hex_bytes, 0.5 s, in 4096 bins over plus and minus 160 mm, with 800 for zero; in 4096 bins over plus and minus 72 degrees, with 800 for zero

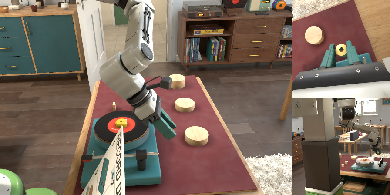R 56 430 560, 61 79 -8, -10 -3 -99, 29. Base. Camera 562, -1 50 87, 100 3 0

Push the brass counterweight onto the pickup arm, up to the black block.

7BF9028AF7F8472788FFF800800800
